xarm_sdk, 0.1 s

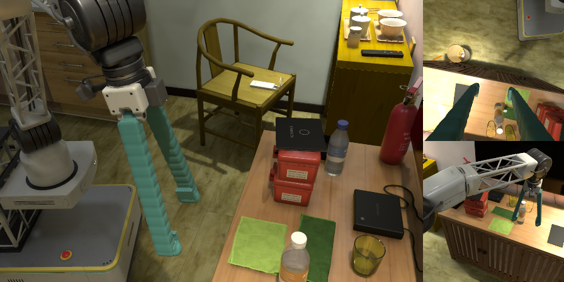R 690 -655 292, 17 -4 -98, 21 98 0, 111. Camera 783 -1151 843, -3 81 -59, 100 1 -4
arm.set_servo_cartesian([689.8, -655.1, 291.6, -180.0, 9.9, 168.0])
arm.set_gripper_position(496)

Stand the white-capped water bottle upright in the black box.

arm.set_servo_cartesian([741.7, -652.0, 289.0, -180.2, 16.1, 161.4])
arm.set_gripper_position(317)
